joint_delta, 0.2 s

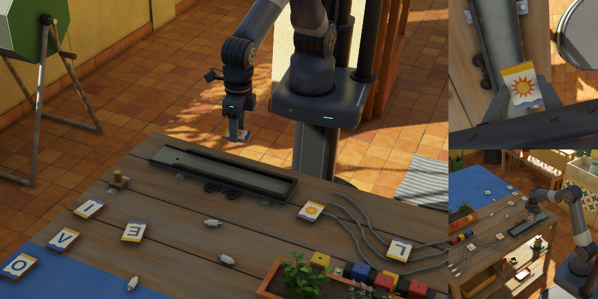R joints 10 39 74 0 66 78, 557 -85 120, 1 0 -100, -100 -4 -1, 44. Torso joints 444. Base. Camera 1830 338 962, -78 -28 -56, -34 94 0

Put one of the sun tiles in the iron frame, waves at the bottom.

R500500500500500500494 B497485514
